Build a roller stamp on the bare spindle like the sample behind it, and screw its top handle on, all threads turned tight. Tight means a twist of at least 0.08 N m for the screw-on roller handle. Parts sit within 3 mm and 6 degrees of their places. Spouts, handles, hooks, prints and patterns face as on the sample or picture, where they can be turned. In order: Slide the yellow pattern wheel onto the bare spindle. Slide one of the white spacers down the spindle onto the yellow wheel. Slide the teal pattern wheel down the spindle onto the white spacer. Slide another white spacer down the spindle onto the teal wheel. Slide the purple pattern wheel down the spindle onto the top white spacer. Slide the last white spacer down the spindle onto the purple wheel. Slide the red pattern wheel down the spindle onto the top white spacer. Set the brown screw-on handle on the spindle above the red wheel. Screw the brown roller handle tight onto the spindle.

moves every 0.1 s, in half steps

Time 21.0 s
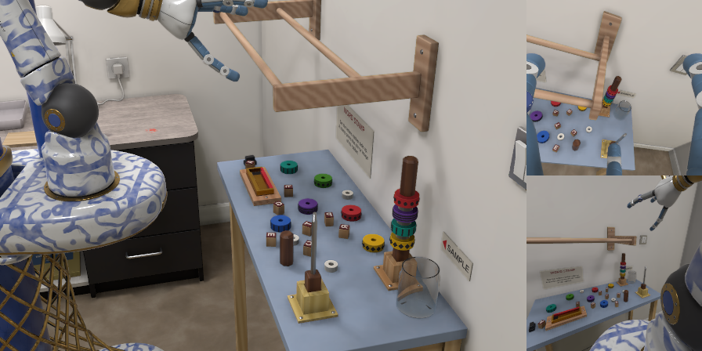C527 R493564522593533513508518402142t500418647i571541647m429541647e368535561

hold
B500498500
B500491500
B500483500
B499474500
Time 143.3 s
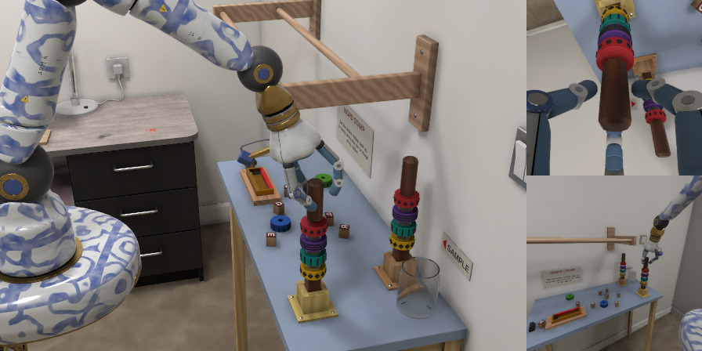C527 R524631494538592498550481584041t500471647i525514647m476514646e429534488

R498500500500500524500
R500498500500496528500
R500498502500488530500
R500500500498472530500
R500500500496456528500
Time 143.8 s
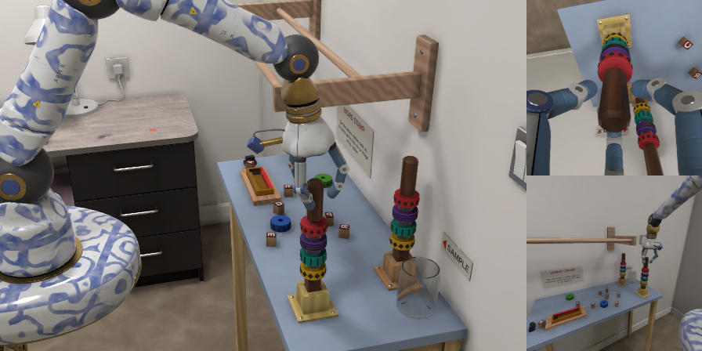C527 R523631494513599500540495592041t500471647i525514647m476514646e439538487

R500500500494436524500
R500500502495416518500
R500500500497404512500
R500500500498400506500
R500500500500400500500
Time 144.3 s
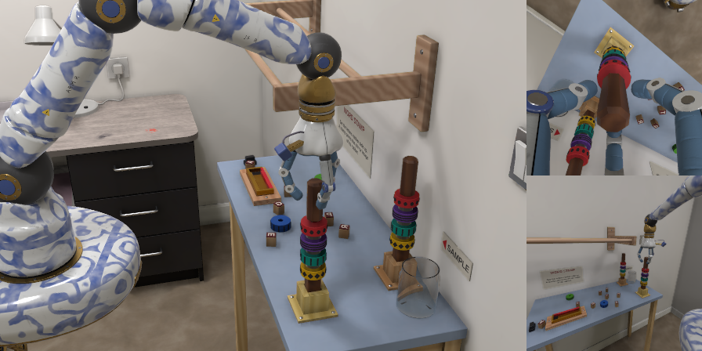C527 R523631494500600500459500591041t500471647i525514647m476514646e446543483

R500500500500400500500
R498498500500400500500
R500500500500398500500
R500500500500400500500
R500500500500400500500
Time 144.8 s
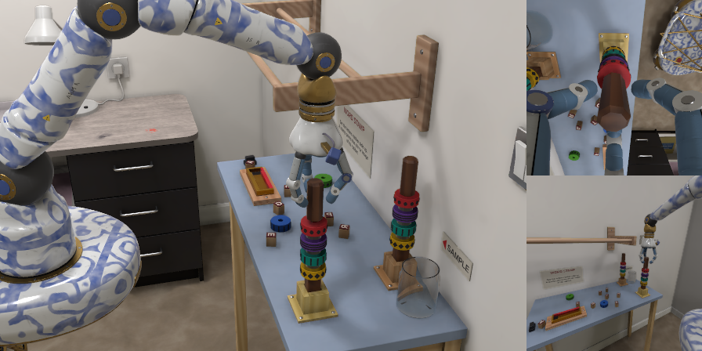C527 R523631494500600500402500519041t500471647i525514647m476514646e447544478

R500500500500422500500
R500500500500464500500
hold
hold
R498498500500504498500t500503500i497499500m502499501
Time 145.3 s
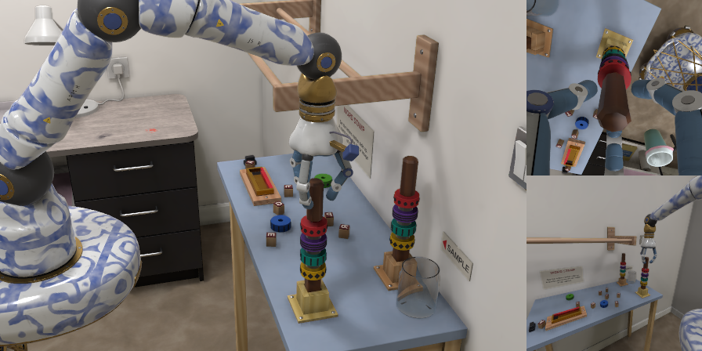C527 R523631494500600500400500494041t500472647i525514647m476514646e447544476

R498498500500506498500t500505500i496497500m504498501
R500500500500506500500t500505500i496497500m504498500
R502500500500510500500t500505500i496497500m505497500
R500500500500524500500t500505500i495498500m505497500
R500500500500542500500t500505500i495498500m505497500
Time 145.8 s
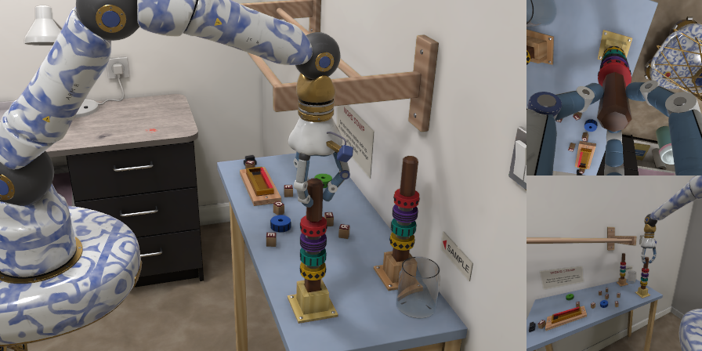C527 R522631494501600500400501505028t500478647i520511647m481511647e447544476

R500500500502570500500t500501500i498499500m505497500
R500500500502594500500t500506497i492495496m508495496
R500500498500606500500t500513494i484491491m516491491
R500500500500610500500t500519491i477487486m521487486
R500500500500610500500t500518491i478488487
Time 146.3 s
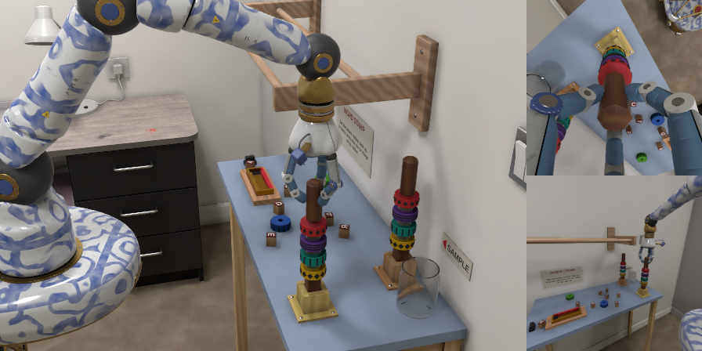C527 R523631494501600500447500585023t500480646i518510646m484510646e446543481

R498498500500608500500m520488487e498498526
R500498500500608500500
R500498500500608500500
R500498500502608500500
R500498500502608500500
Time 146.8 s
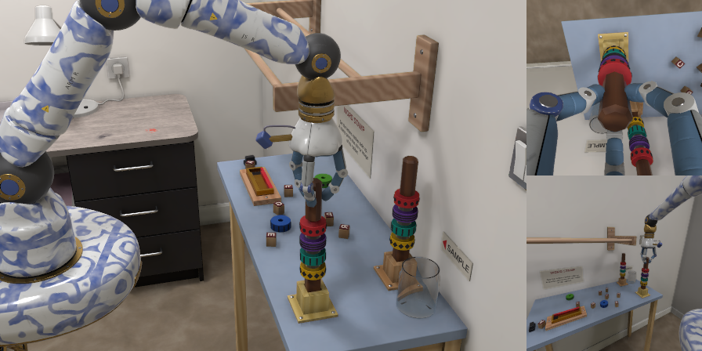C527 R523631494501600500545499589023t500481646i518510646m484510646e445543486

R500498500500608500500
R500498500500610500500
R498498500500610500500
R498498500500608500500
R500498500502610500500
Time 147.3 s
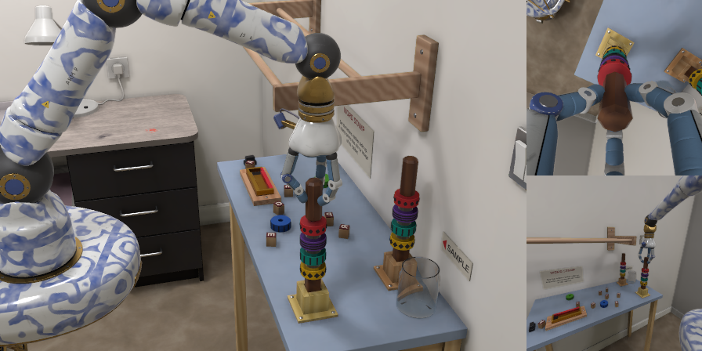C527 R522631494500600500600500507023t500481646i518510646m484510646e445543491

R500498500502610500500
R500498500500608500500
R500498500500610500500
R500498500500610500500e498504528
R498500498500608500500i479487487
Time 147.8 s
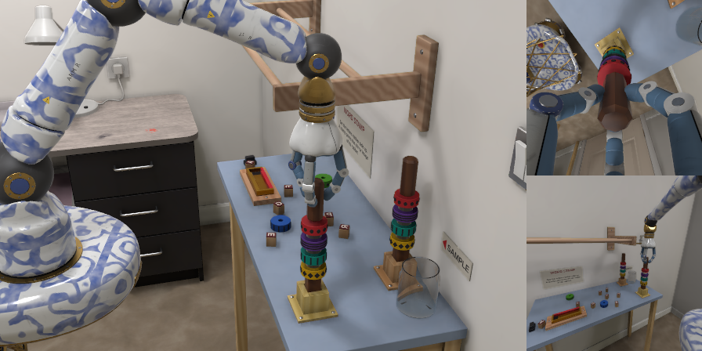C527 R523631494500600500558500418023t500481646i518510646m484510646e445544497

R498500500500610500500
R500498500500608500500
R500498500500608500500
R500498500500610500500
R498498500500608500500
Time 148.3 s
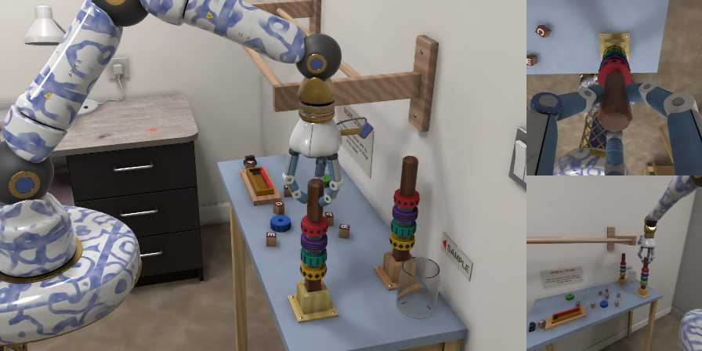C527 R523632494500600501460501409023t500481646i518510646m484510646e445545503

R500498500500608500500
R500498500500610500500
R500498500500610500500i479487487m519487488
R498498498500608500500
R498498498500602500500
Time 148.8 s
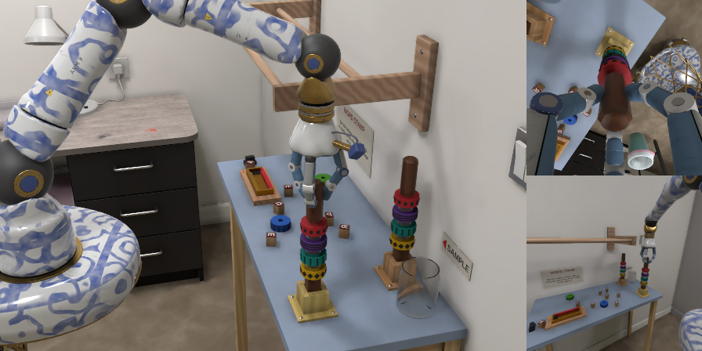C527 R522632494500600501401501487023t500481646i518510646m484509646e445548510

R500498500500562500500
R500498500500522500500
hold
R500498500
Rt500513494i484490491m515490491
R500498500498496500500t500504499i494496498m505497498
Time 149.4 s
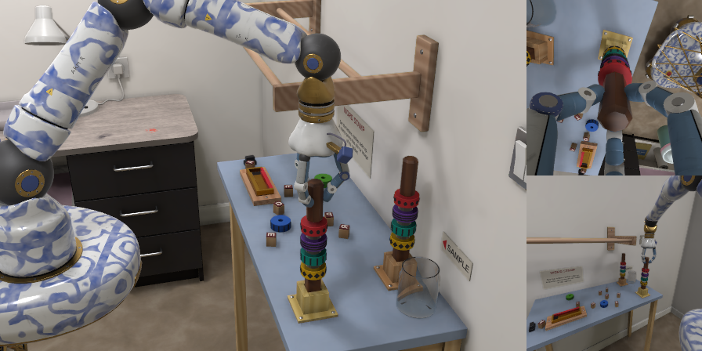C527 R523632494501600501400501506023t500481646i518510646m484509646e445549512

R498498500500494500500t500499500i501500500m499500500
R498498500500494500500t500499500i501501500m499501500
R500498498500490500500t500499499i501501499m499501499
R500500500500476500500t500498499i502501499m499501499
R500500500500458500500t500495500i505502500m495503500
